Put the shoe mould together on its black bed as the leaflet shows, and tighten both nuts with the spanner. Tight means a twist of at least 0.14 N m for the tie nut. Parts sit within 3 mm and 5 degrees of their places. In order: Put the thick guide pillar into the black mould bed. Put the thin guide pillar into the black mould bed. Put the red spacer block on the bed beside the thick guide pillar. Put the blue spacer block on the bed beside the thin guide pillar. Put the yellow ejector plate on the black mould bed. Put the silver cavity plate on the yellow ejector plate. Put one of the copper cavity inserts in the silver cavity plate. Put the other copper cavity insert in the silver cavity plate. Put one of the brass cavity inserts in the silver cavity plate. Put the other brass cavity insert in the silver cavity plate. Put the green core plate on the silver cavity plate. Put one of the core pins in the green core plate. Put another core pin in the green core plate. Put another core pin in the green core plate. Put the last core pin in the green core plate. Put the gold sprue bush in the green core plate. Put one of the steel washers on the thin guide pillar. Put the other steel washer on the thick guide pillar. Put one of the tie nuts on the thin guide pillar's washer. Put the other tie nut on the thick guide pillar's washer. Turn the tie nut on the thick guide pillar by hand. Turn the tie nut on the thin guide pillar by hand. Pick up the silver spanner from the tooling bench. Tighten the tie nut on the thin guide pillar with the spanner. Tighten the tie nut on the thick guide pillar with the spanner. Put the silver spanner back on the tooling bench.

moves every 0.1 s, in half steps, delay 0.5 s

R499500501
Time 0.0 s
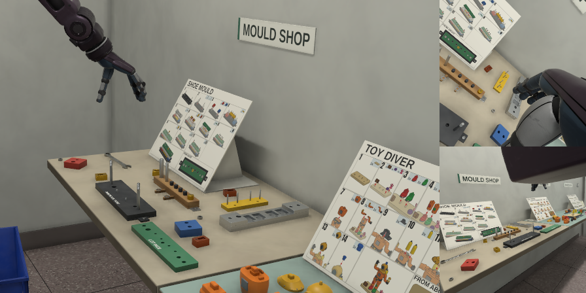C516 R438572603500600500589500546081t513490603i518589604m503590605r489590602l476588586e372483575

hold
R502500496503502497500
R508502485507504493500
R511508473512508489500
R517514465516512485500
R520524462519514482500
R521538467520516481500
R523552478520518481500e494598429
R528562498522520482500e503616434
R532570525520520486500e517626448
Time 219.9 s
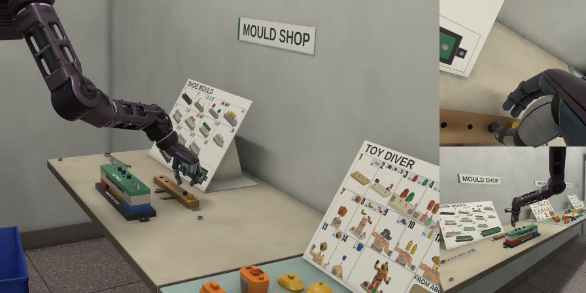C516 R477638638500600500600500498021t513523604i520556606m506556605r492534556l482533550e413571588

hold
hold
hold
hold
hold
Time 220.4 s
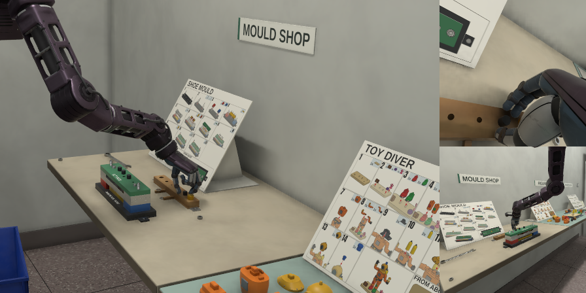C516 R477643638500600500600500498021t513523604i520556606m506556605r492534556l482533550e413572591

hold
Rt500505500i500494500m500496500
hold
Rt500505500i500494500m500496500
Rt500505500i500493499m500496500
Rt500504500i500494500m500496500
Rt500505500i500494500m500495500
Rt500499500i499500500m500495501
Rm500497500
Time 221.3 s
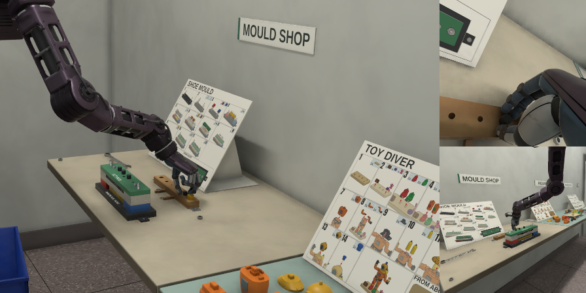C516 R477643638500600500600500498012t513527605i520551606m506552605r492534556l482533550e413572591

Rt501507498i499495498m499499499r500500499
Rt501509498r500500497l500500498
R497488500
R497470500t501506498m500499499
R480452491500496500500r500500498l500500498
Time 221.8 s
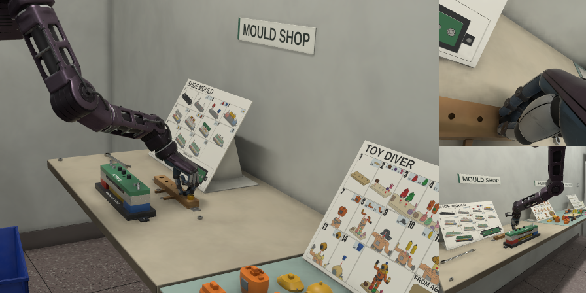C516 R477643638500600500600500498007t512528605i520548606m506547606r492534556l482533550e413572591

R451440480500490500500
R422436469500484500500
R404436462500480500500t501506498i498494498r500501499l500501499e473456399
R394440457500478500500t501507498m500498499r500501499e471444399
R391446457500476500500t502507498r500501498e467440407
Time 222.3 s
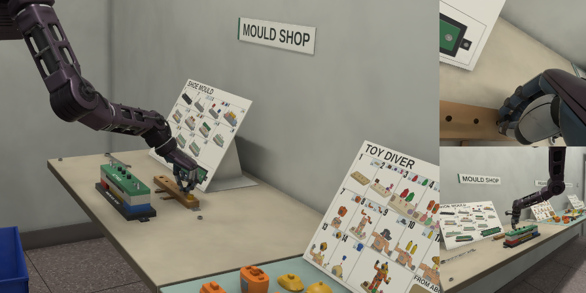C516 R476638637500600500600500499004t512530604i521547606m505547605r492534553l482533548e412571587

R404470462500480500500l501500499e465450428
R429508474500484500500
R455528484
R480520494499496501500
hold
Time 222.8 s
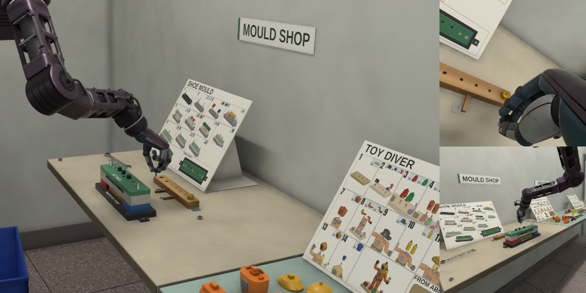C516 R452622627500600500599500516004t511530604i521546606m505547605r492535551l482534546e404560562

hold
hold
hold
hold
R500500503
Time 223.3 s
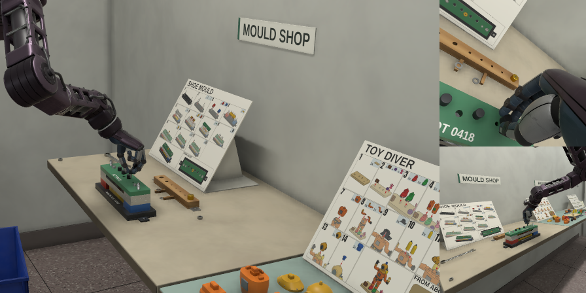C516 R441624623500600500597500524004t512530604i521546606m505547605r492535550l482534545e399557557

hold
hold
R500500503
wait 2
R501506501506500500500
R504512499511500500500
R506512497
R504510499
hold
R501504501
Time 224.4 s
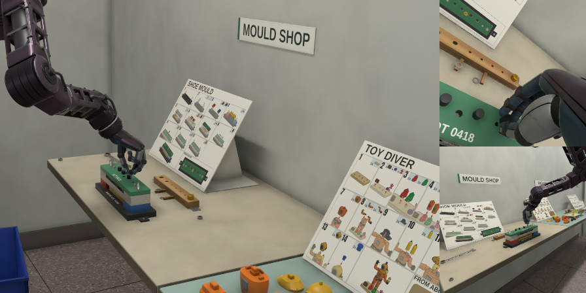C516 R442625623500600501597500524004t512530604i521546606m505547605r492535550l482534545e399557557

hold
R500504500
R499506501
R497508503
R498510504
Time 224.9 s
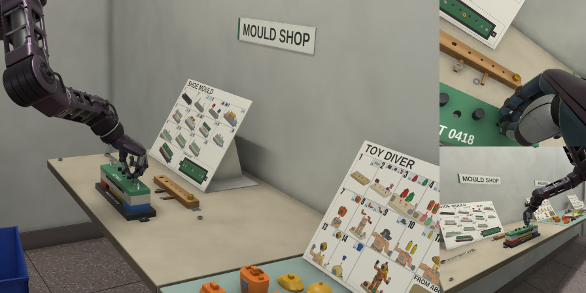C516 R443627623500600505597499524004t512530604i521546606m505547605r492535550l482534545e398557557

R500512503
hold
hold
hold
Rt502503499i499497499m500499500
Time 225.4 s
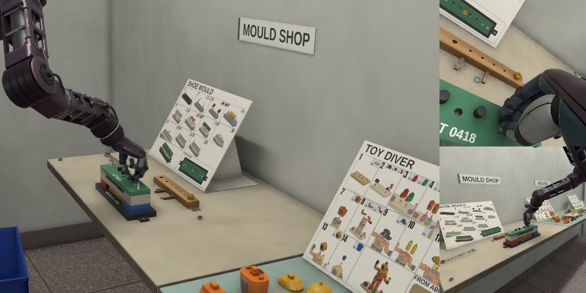C516 R443629623500600505597499524004t512530604i521546606m505547605r492535550l482534545e397558557

Rt500499500i500499500m500499500
Rt500498500i500502500m500502500
R499500501t500496500i500504500m500505500
Rt500490500i500512500m500512500r500500501l500500501
Rt501491500i499513499r500500502
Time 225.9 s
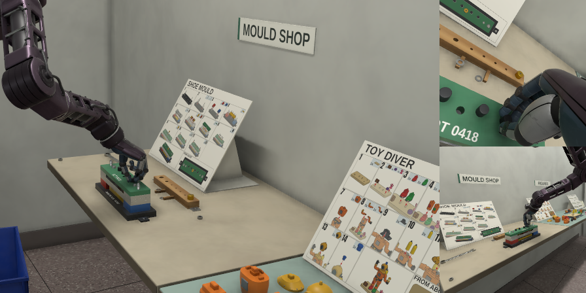C516 R443630623500600505597499524004t512530604i521546606m505547605r492535550l482534545e397558558

Rt501494500i499509499r499500503
Ri499503499l500500501
Rr500500502l500500501
Rr500500502l500500501
R500488503l500500501
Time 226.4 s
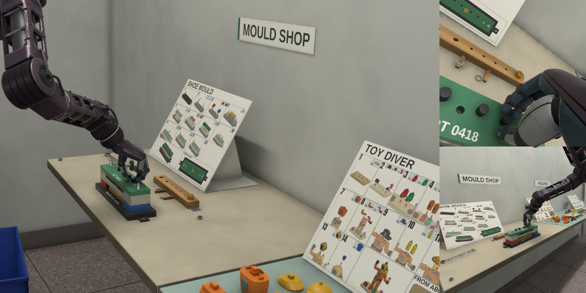C516 R443630623500600505597499524023t512521605i521556606m505557605r492535550l482534546e397558558

R500464503t500501500l500500501
R517458506499508499500r500499501l500500501
R545472513496524501500l500500501
R580492521496530501500l500500501
R608506527496526501500r500500501e556532563
R624516529496518501500r500500501e567526571
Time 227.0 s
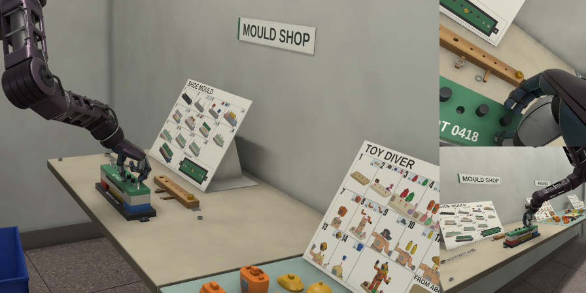C516 R443628623500600505597499524028t512519604i520559605m505559605r491535554l482534547e398557556

R631524528496514501500e567524580
R607538523497510500500e549524578
R567556516499508499500e525524567
R534552510
R511528503
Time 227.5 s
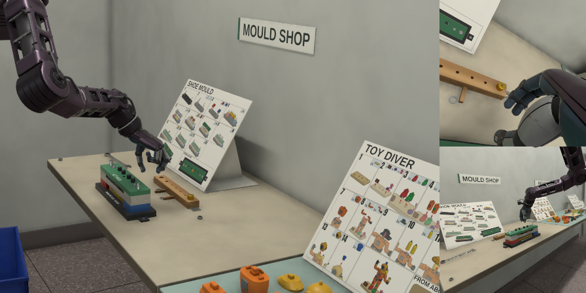C516 R461625627500600502600500505027t513520604i520559605m505559605r492534555l482534549e409563568

hold
hold
hold
hold
hold
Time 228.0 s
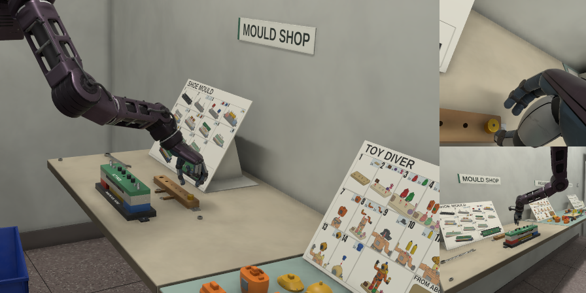C516 R481636631499600500600501498027t513520604i520559605m505559605r492534556l482534549e416568583

R497512500
R497524500
R499528501
R499526501
R499520501499500499500
R499514501
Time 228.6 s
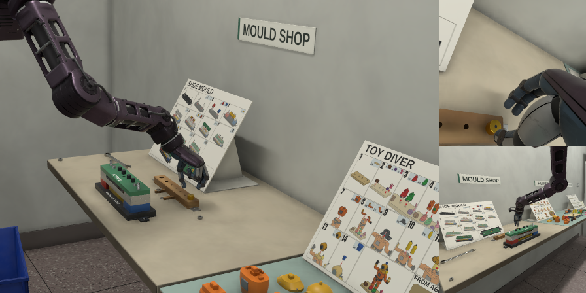C516 R481637630500600500600500498027t513520604i520559605m505559605r492534556l482534549e416568583

hold
hold
hold
hold
hold
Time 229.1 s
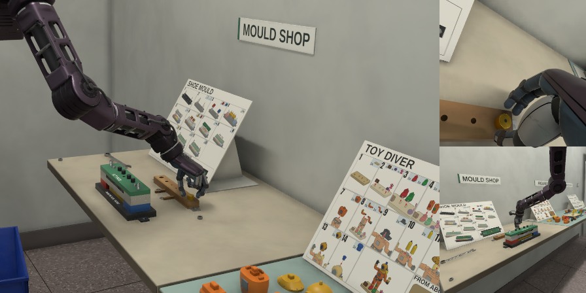C516 R481643630500600500600500498027t513520604i520559605m505559605r492534556l482534549e415570587

R497500500
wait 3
Rt500505500i500496500m500496500l501499501
hold
Rt500505500m500496500
Rt500504500i500496500m500496500
